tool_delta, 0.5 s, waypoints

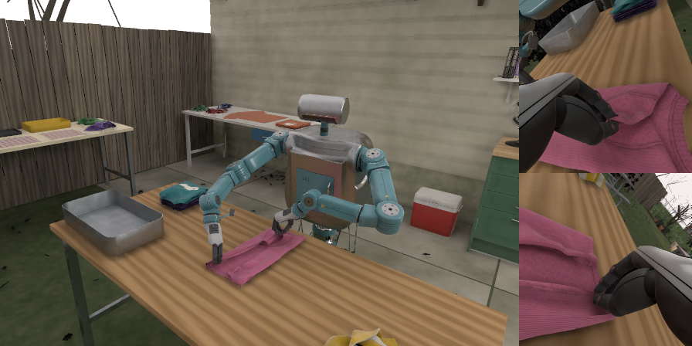R -143 744 1077, 1 100 -9, 18 -9 -98, 0, tips 16 42 123, 21 55 125, 4 55 124. L 115 716 1250, 3 97 26, 100 0 -9, 0, tips 17 -41 123, 22 -56 125, 5 -56 124. Base. Camera 1576, 1 34 94, 100 -2 0

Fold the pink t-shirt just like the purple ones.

R505506504499500500500t501508497i499492497m500500500 L490513513500500501501t500492497i499506498m500502499 B500500500
